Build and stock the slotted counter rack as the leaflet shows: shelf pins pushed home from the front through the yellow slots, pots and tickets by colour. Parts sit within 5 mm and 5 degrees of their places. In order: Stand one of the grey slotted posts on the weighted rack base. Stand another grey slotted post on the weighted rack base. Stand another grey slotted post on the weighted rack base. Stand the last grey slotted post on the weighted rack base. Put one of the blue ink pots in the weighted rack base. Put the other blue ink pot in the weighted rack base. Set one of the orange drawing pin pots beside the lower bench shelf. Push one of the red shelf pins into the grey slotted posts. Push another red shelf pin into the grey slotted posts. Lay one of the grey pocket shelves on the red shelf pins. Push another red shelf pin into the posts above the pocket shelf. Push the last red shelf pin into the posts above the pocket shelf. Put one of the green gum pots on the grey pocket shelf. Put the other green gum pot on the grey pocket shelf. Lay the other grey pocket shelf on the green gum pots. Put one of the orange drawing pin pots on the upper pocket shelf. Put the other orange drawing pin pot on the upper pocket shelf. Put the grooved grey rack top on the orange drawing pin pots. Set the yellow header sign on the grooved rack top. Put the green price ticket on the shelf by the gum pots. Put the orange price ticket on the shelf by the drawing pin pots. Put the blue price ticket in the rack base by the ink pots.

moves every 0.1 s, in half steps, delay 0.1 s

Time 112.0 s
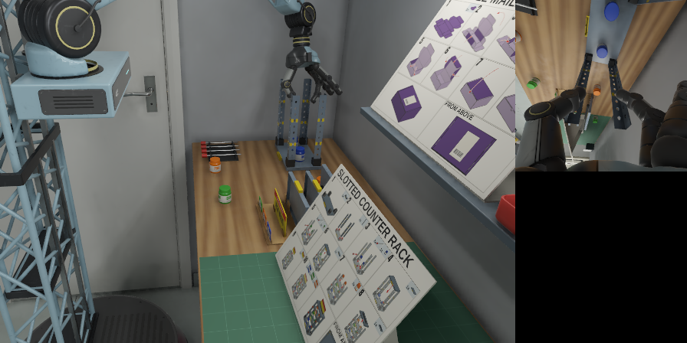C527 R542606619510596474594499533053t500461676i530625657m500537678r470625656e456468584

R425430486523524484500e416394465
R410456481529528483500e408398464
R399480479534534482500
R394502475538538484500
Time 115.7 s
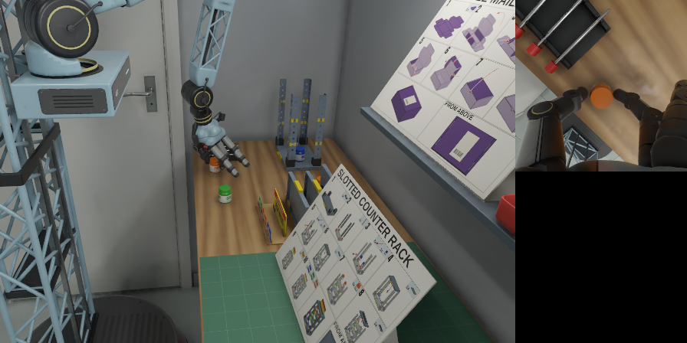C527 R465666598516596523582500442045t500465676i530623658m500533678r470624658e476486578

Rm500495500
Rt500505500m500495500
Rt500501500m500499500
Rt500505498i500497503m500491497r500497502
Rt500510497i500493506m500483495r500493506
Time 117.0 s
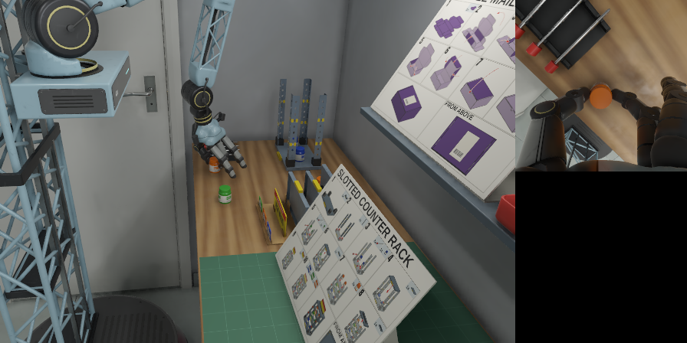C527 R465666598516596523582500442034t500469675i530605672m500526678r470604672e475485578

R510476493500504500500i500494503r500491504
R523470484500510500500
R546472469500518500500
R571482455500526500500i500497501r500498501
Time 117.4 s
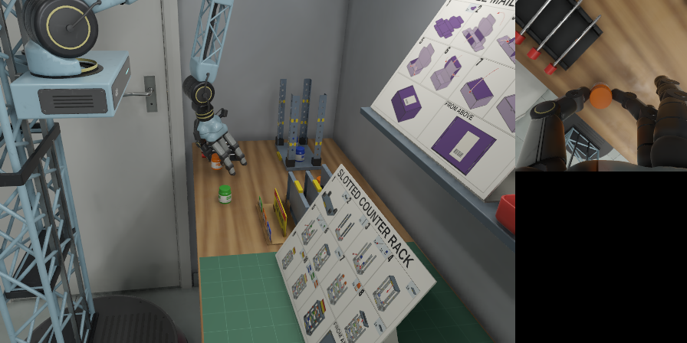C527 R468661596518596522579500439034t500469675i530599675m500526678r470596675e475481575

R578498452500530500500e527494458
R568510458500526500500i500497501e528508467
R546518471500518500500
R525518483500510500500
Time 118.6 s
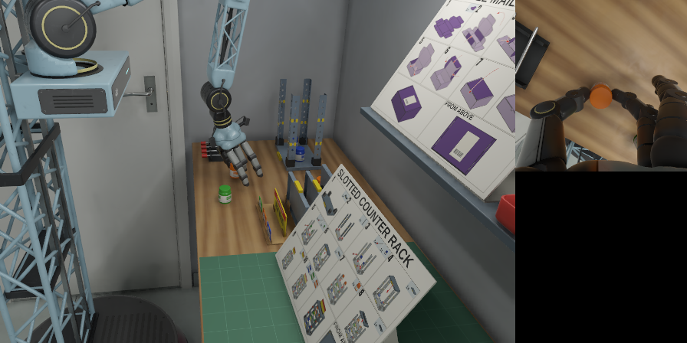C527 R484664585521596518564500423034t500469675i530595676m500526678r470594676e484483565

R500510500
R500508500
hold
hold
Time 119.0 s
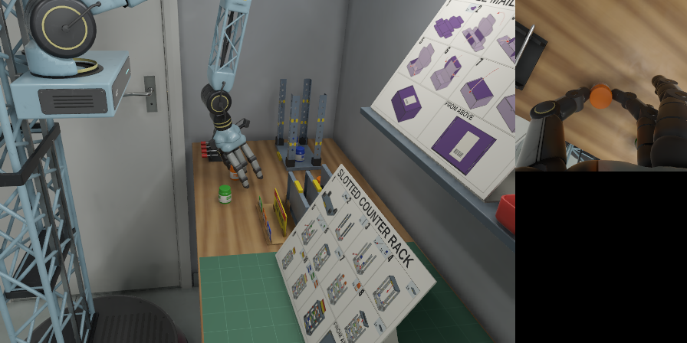C527 R484666585521596518564500423034t500469675i530595676m500526678r470594676e485485565

Rt500510497m500485495
R500498500t500504499m500495499
Rt500499500m500501500
hold
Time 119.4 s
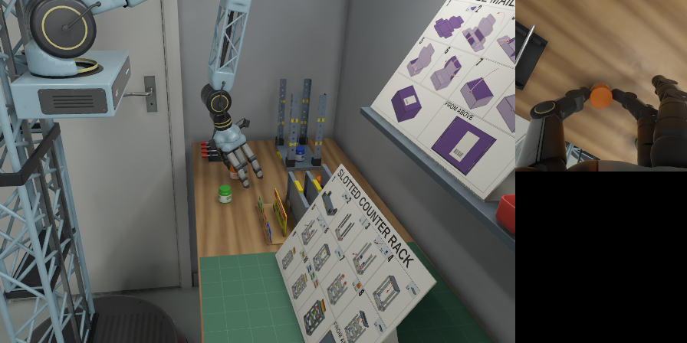C527 R484666585522596518564500423035t500469676i530595676m500528678r470594676e485485565

Rt500499500
Rt500499500m500500499
Rt500497500i500502499m500503500r500502499
Rt500492500i500511494m500508500r500511495
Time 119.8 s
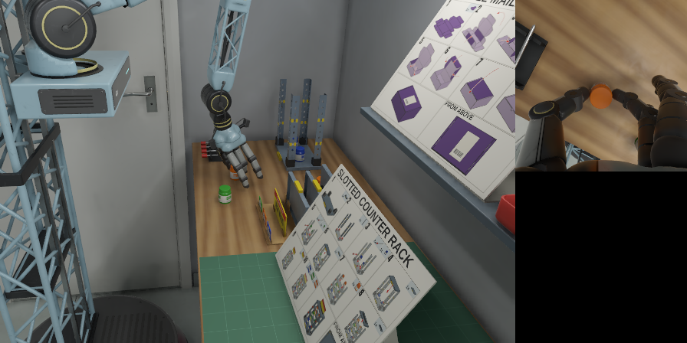C527 R484666585522596518564500423040t500467676i530595676m500530678r470594676e485485565

Rt500492500i500517491m500509500r500517491
Rt500495500i500517490m500506500r500517490
R500494500i500515490r500516489
R500484500i500513490r500512491
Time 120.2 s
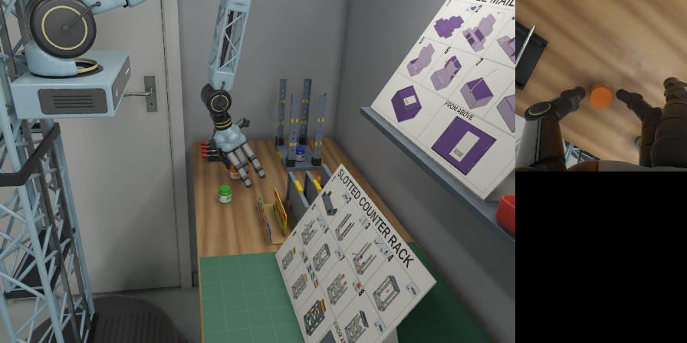C527 R484666585522596518564500423054t500460676i530614665m500537678r470614665e484484565

R494470499500502500500r500509493
R484458498500504500500i500506495r500506495
R466456504501510502500t500503500m500497500r500504497
R442464515504518502500t500507500m500493500
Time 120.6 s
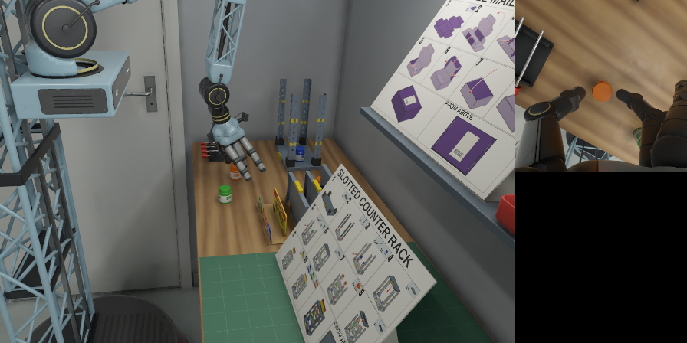C527 R481658585522596517561500421053t500461676i530624657m500537678r470624657e480477564

R419480538507526503500t500510500m500490500
R406496564507532503500t500511500m500489500e452506569
R400508587507536503500t500511500m500489500e440518589
R400512602508538504500t500506499i500498502m500492498r500498501e434524591
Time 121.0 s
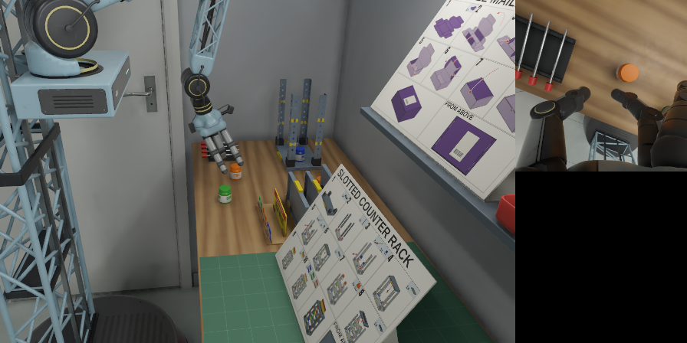C527 R463656597524596517543505410030t500472676i530625657m500525678r470625657e471477576

R410512599508534504500t500500501i500500499m500499500r500499500
R424510588507528503500t500501500i500500499m500499500r500501499
R441508569506522501500t500503499i500500499m500496499r500501499
R458506548506516501500t500512496i500497503m500483494r500497503
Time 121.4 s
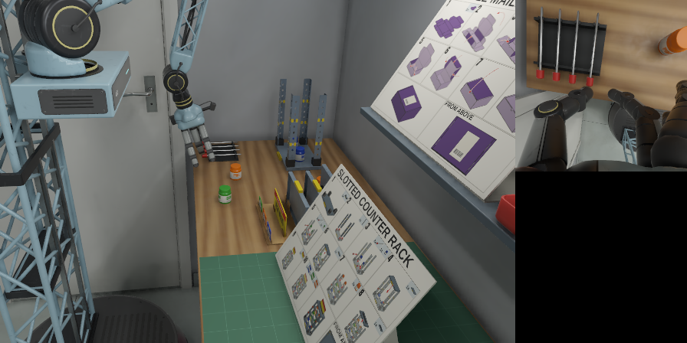C527 R448658613525596516524510403025t500474676i530624657m500522677r470625657e462480588

R475502527503510501500t500502500i500501500m500500501r500500501
R492500510t500504499i500500501m500496499r500499501
Rt500497502i500502499m500508503r500502498
Rm500505502r500501499
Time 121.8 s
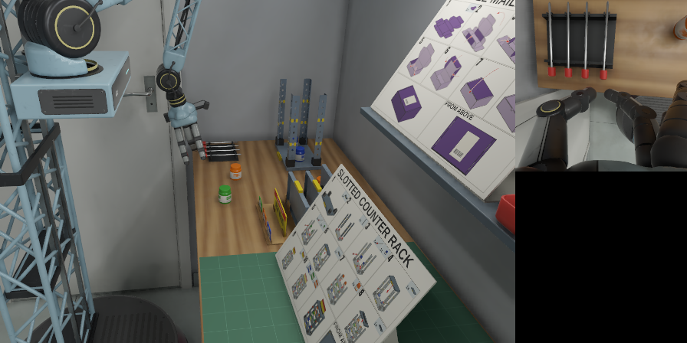C527 R444659618526595516517511402012t500480674i530624657m500515676r470623658e457482593

hold
hold
R503506501i500502498
R506516501
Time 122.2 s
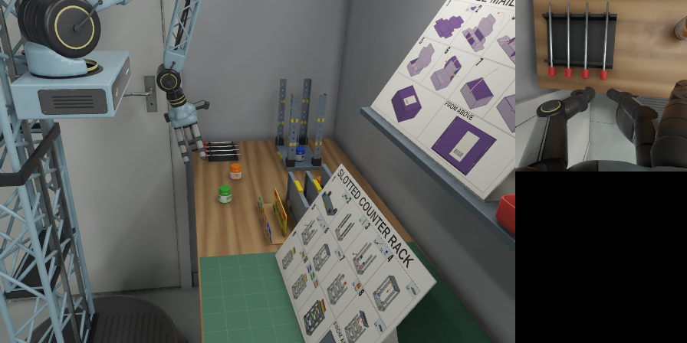C527 R444659618526595516518511402019t500478676i530623659m500520678r470624657e458482593

R511532502
R516540502
R520536501
R521526503
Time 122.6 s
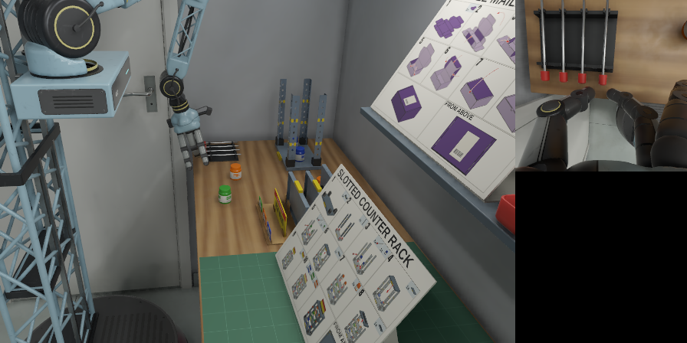C527 R446665619526595516518511402019t500478676i530623659m500520678r470624657e460488594

R521514503
R522508504
R518502502
R513500501
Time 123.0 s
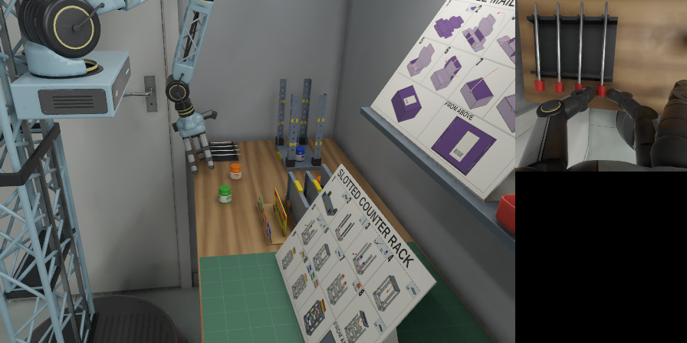C527 R451668620526595516518511402019t500478676i530623659m500520678r470624657e463491593

hold
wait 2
Rt500503500i500502498m500497500
Rt500505500m500495500
Rm500495500
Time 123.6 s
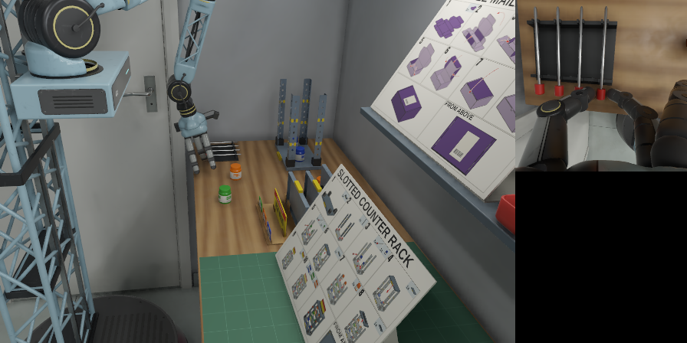C527 R452668620526595516518511402018t500478676i530623659m500520678r470624657e464491593

Rt500505500m500495500
Rt500501499i500502498m500497498r500499501
Ri500500499m500497498r500496504
Ri500499501r500494505
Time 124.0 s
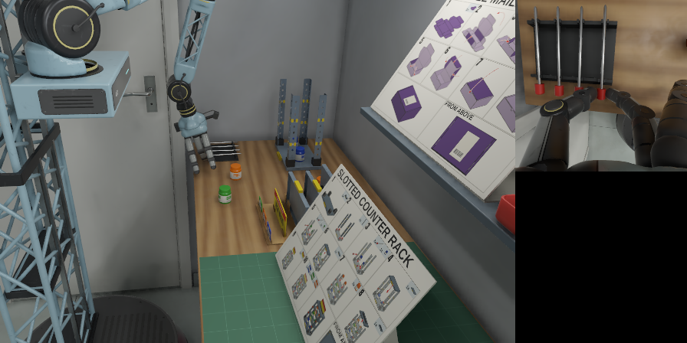C527 R452668620526595516518511402013t500481676i530621660m500517678r470624657e464491593

hold
hold
R500496500502500499500i500500499r500497502
R498490501501500494500
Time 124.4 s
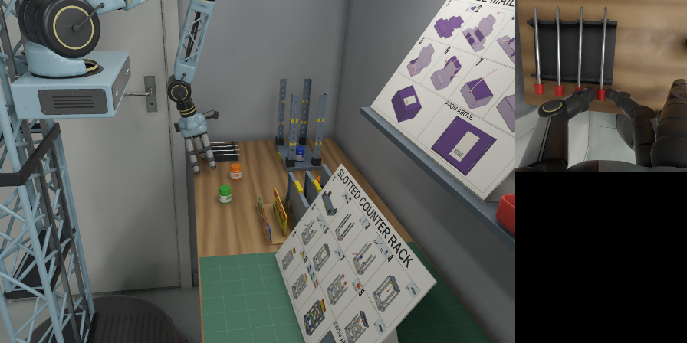C527 R452668620526595516518511402013t500480676i530620661m500517678r470618662e464491593

R498482501500502486500i500499501
R497478502498504475500i500497502r500499501e437492545
R495480503496504462500e406506568
R495486503496504455500e392526580
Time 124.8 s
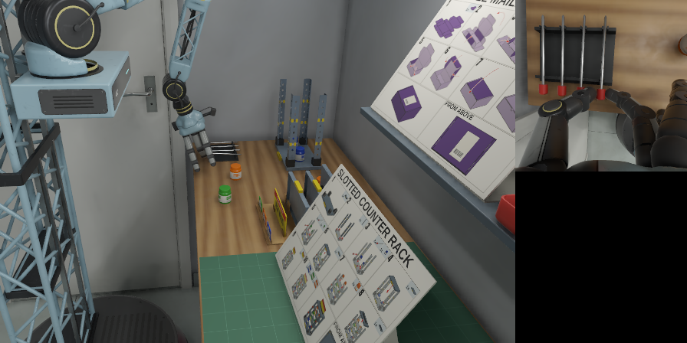C527 R452665620534593516518510402013t500480676i530619662m500517678r470616664e458490596

R494492502496502452500e396542578
R496494501497502456500
R496498501498500465500
R497500499499500477500
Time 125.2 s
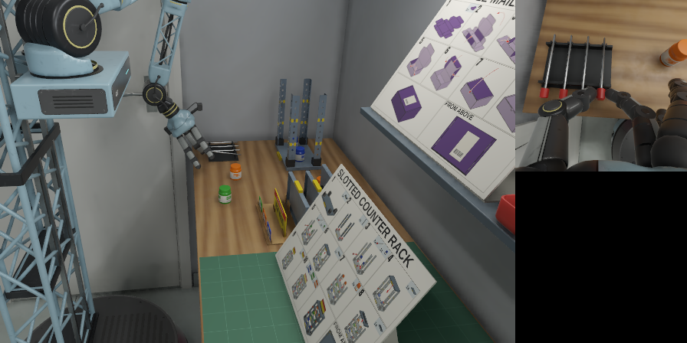C527 R451663620562577513518502402013t500480676i530615664m500516678r470616664e436498613

R500500500
hold
hold
Rt500505499i500500501m500494498
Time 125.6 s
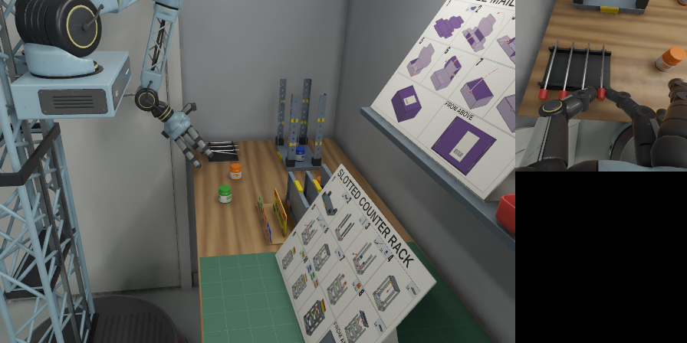C527 R451663620568573513518500402013t500480676i530615664m500516678r470616664e433500615

Rt500508497i500496503m500489496r500495504
Rt500510496i500492505m500486494r500492505
Ri500492505r500492505
Ri500492505m500486495r500492505
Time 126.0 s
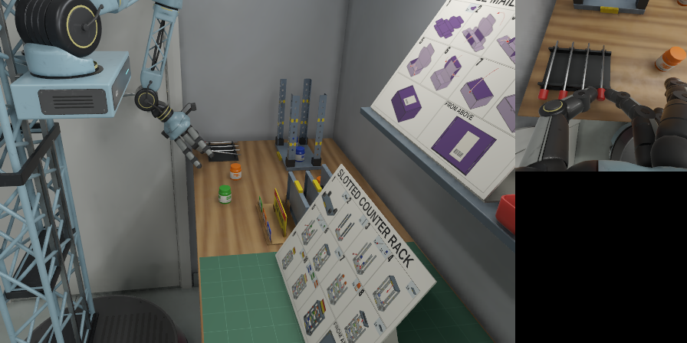C527 R451663620568572512518500402010t500482675i530609668m500515677r470608669e433500615

Ri500492505r500492505
Ri500492505r500492505
Ri500493504r500494503
R500498500
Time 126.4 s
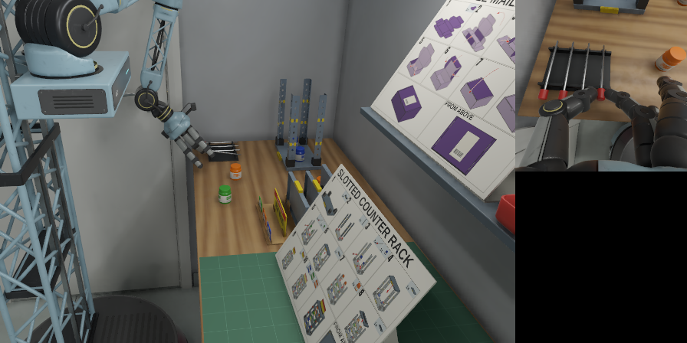C527 R451663620568572512518500402010t500482675i530601674m500515677r470601674e433500615

R500492500
R501482497i500498501r500497501
R507470493498500497500
R518460483494500494500
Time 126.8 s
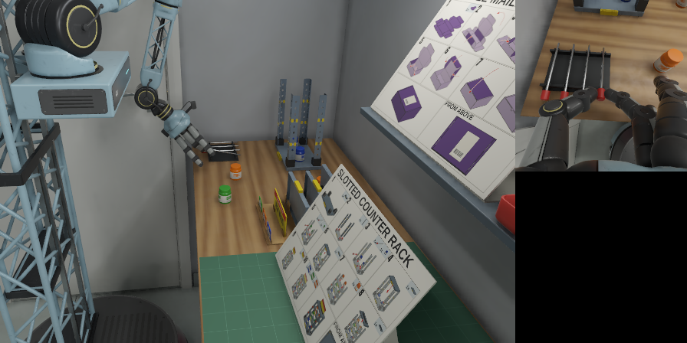C527 R451661620568572512518500402010t500482675i530597676m500515677r470596676e433499614

R540458466489498491500
R562462446483496485500
R583470429479496480500t500510496i500499500m500484493r500499500
R591476421475496478500t500512495m500481491e507506500
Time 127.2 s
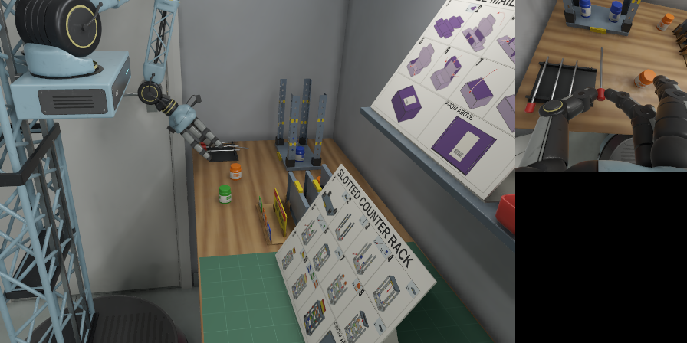C527 R464652610574566507520487403010t500482675i530596676m500515677r470595676e434492611

R599480418473498477500t500514494i500499500m500478489e507516503
R600482423473498477500t500517493i500499500m500475488
R591486441479498483500t500519492m500472486
R575490461487500487500t500520491m500469484
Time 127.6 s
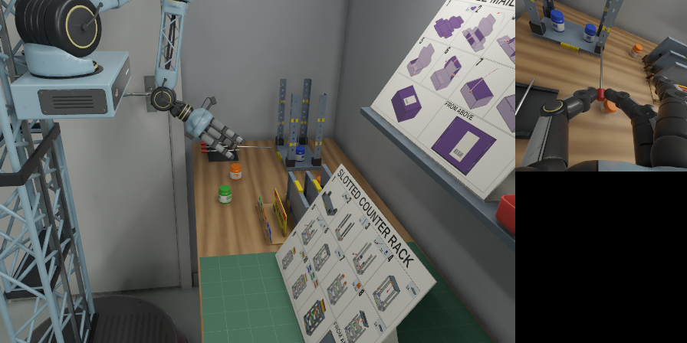C527 R483648595583556498519468407009t500483675i530595676m500515677r470594676e437495611

R551494480493500493500
R532498493497500495500
Rt500518492i500499500m500472486
R504500499t500513495i500498501m500479491r500498501
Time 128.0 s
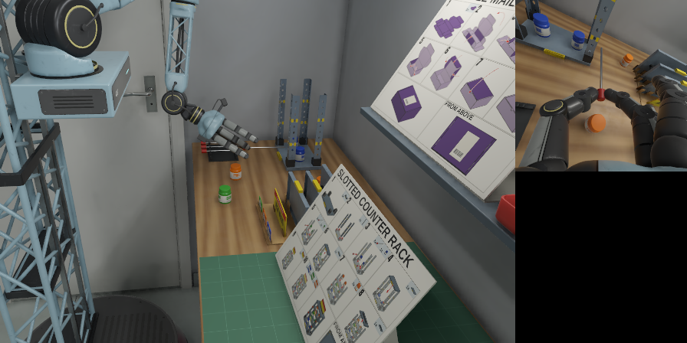C527 R491647593585553496518464409008t500483675i530594676m500515677r470594676e440496610

Rt500508497i500498501m500487495
Ri500499501r500499501
R501500502m500486494
R500500507i500501500r500501500
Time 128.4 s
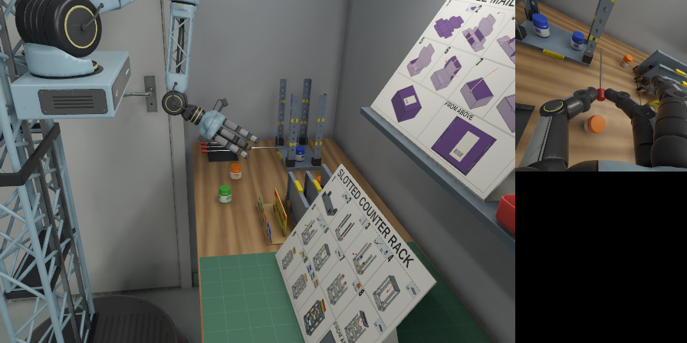C527 R491647593585553496518464408009t500483675i530593677m500515678r470593677e440496610

R501500516501502497500
R500500529501504494500
R502500535501506494500
R504500531
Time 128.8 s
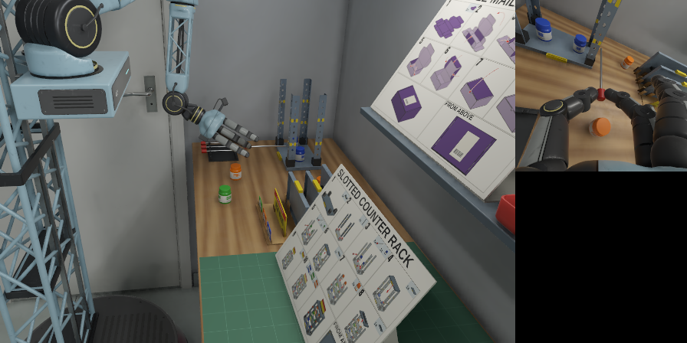C527 R492648597586551495516464408009t500483675i530594677m500515678r470594677e439497611

R510498522501502497500
R515498512
R519500507
R516500502
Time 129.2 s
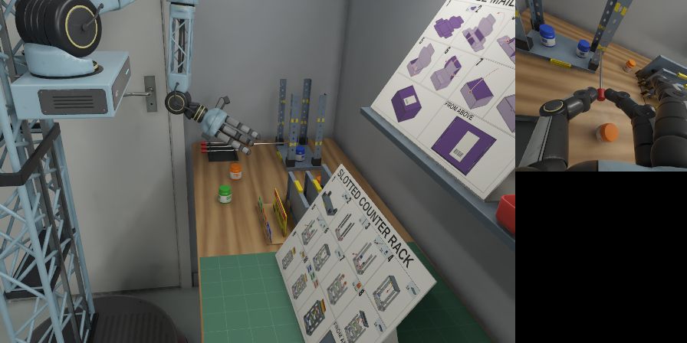C527 R494647601587549493513464408009t500483675i530594677m500515678r470594677e439497611

R513500501
R506498501
hold
hold
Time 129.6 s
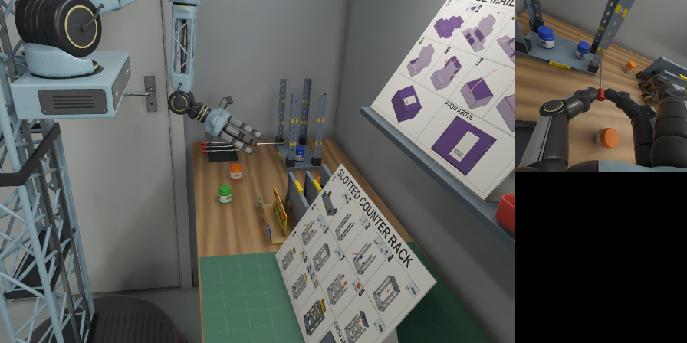C527 R496647601587549493514464408009t500483675i530594677m500515678r470594677e439497611

R508500502
R521500503
R539500505
R555498506e518498490
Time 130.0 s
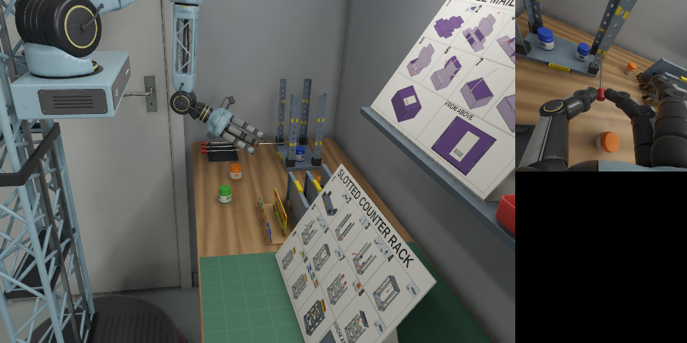C527 R499648602587549493514464408009t500483675i530594677m500515677r470594677e440497610

R563498508
R564498512t500509496i500501499m500484493
R564498510t500512495m500481491
R562498509t500510496i500500499m500482492
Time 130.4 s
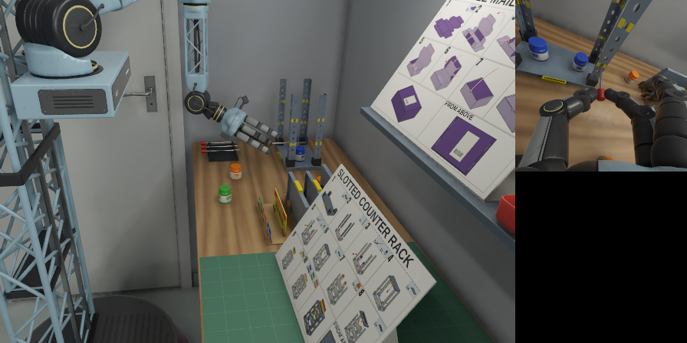C527 R513647604587549493513464408009t500483675i530594676m500515677r470594677e446497607

R546498507m500484493
R529498504t500509497
R513498501t500508497m500486494
R504500499
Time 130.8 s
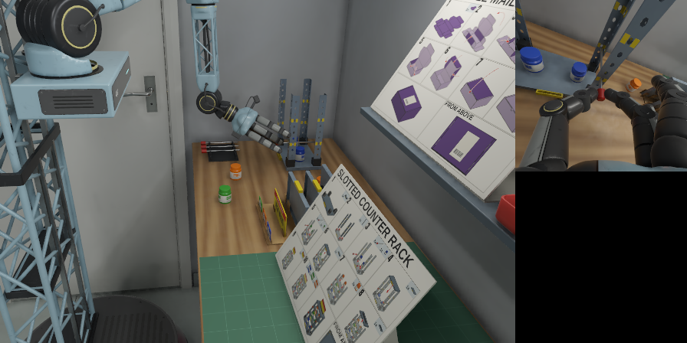C527 R520647605587549493513464408009t500482675i530594676m500515677r470594677e449497606

hold
hold
R502500499
hold
R507500500
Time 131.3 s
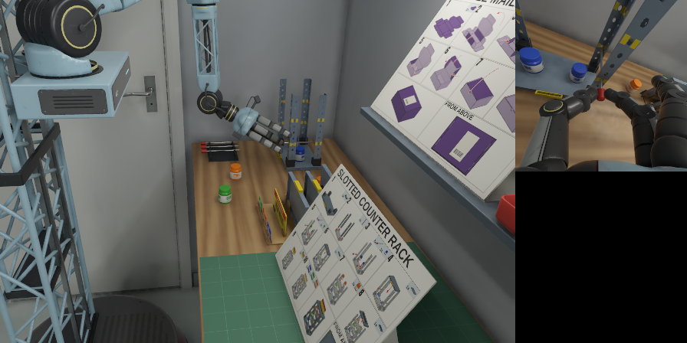C527 R521647605587549493514464408010t500482675i530594676m500515677r470594677e450498605

R510500500
R516500502
R517500500
R516500502
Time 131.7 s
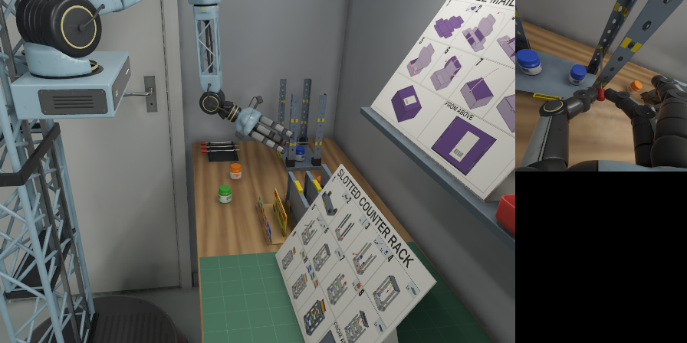C527 R523647605587549493514464408010t500482675i530594676m500515677r470594677e451498605

R508500502
R504500502
hold
hold
hold
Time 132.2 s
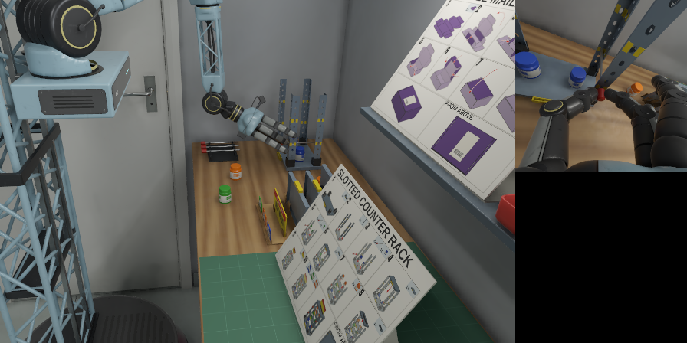C527 R525648606587549493514464408010t500482675i530594676m500515677r470594677e452498605

Rt500504498m500493497
Rt500499500m500499500
Rm500501500
hold
Rt500499500m500501500
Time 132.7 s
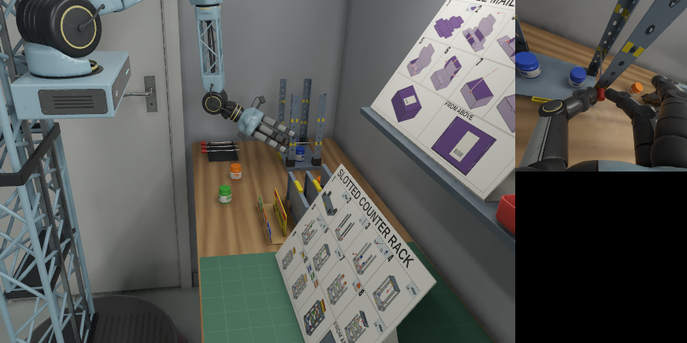C527 R525648606587549494514464408013t500481675i530594676m500517678r470594677e452498605

Ri500502499m500501500r500502499
Rt500497500i500504498m500502500r500504498
Rt500498500i500511495r500511494
Ri500518490m500502500r500519489
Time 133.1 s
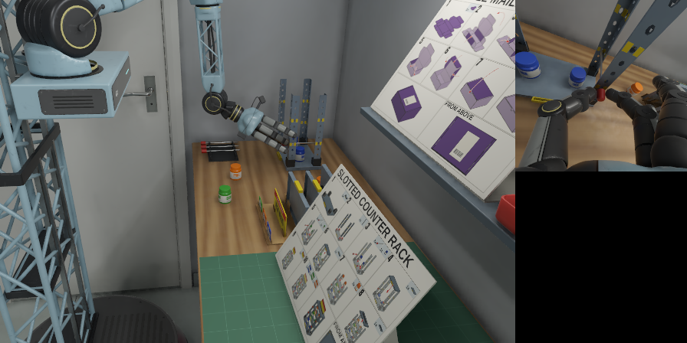C527 R525648606587549494514464408017t500479675i530599674m500519678r470599674e452498605

Rt500499500i500516491m500502500r500520488
R496500498i500517489r500517488
R492500498i500512491r500510492
R482500498i500508494r500506495
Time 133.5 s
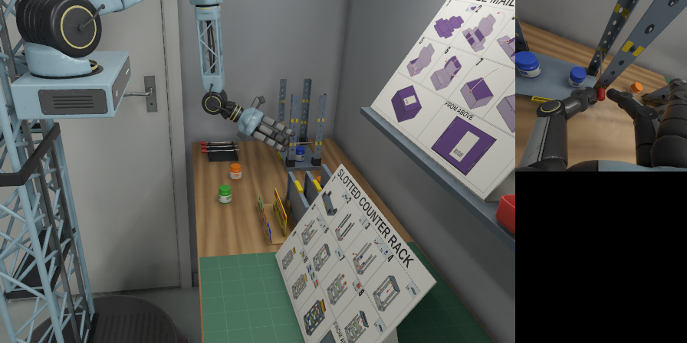C527 R524648605587549493514464408019t500478675i530622660m500520678r470621660e451498605

R472502497i500503497r500504497
R468506502i500505496
R476512511
R488516518i500503497
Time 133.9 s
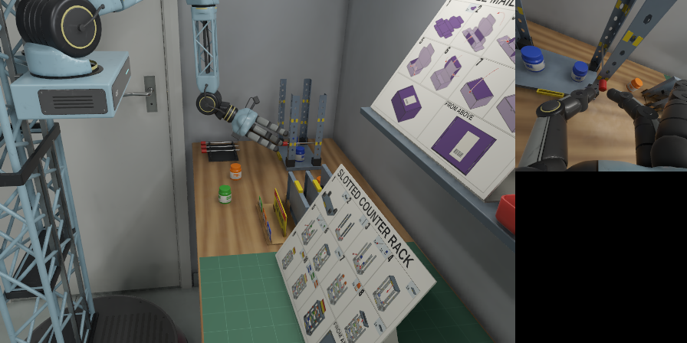C527 R518649606587549494514464408019t500478675i530624658m500520678r470624658e449499606

R502516518i500501499r500501499
R507510514e497512507
R510502508e495500503
Rr500502498e500500500
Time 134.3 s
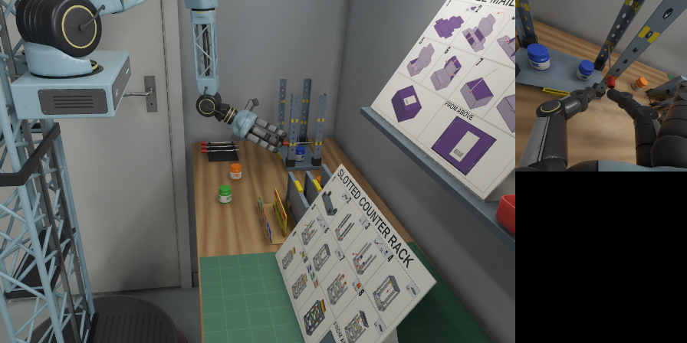C527 R519651609587549493514464408019t500478675i530625657m500520678r470623659e448501608

hold
R502500499
hold
Rr500503497
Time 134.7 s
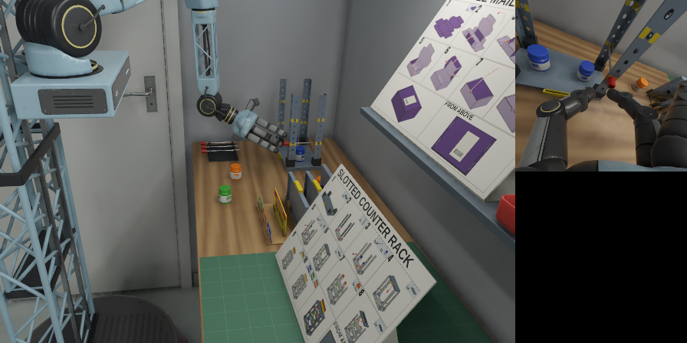C527 R519651609587549493514464408019t500478675i530625657m500520678r470623659e449501608

R496500498
R489500498
R473500499502500503500
R454500500503500508500
R427502506507500514500
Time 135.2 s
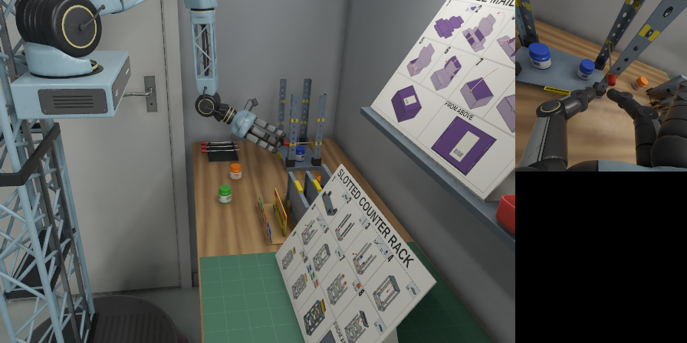C527 R516651609586551494514465407019t500478675i530625657m500520678r470622659e448500608

R403506517511500524500e483456492
R384508525517502532500
R377510533519502538500
R372512536519502543500
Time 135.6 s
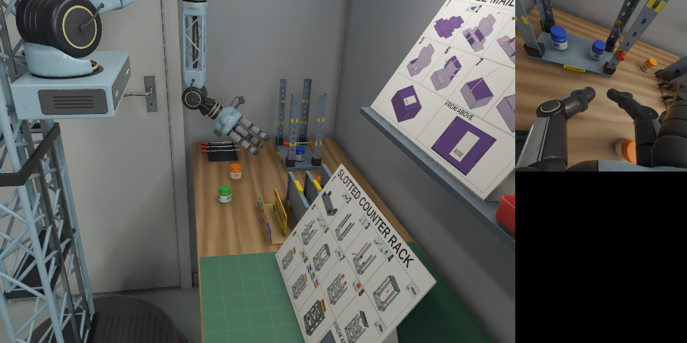C527 R495653613576565499519476405019t500478675i530625657m500520678r470622659e446491605

R369514538520502547500
R366512540521502549500
R364512542519504550500
R372512539517504546500e525480473
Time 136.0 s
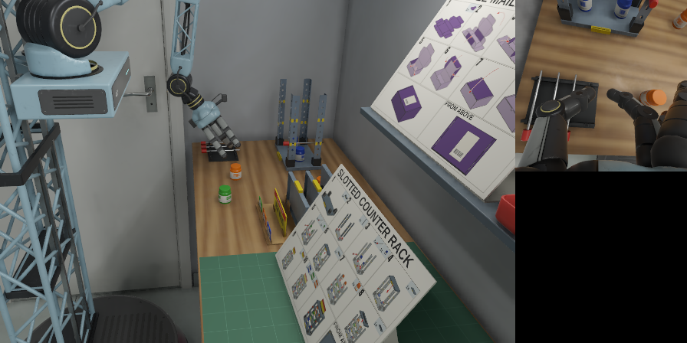C527 R471655620556582507521494403019t500478675i530625657m500520678r470622659e448484600

R388512535514502542500
R414510527511502534500
R442506518508502526500
R465504512506500515500
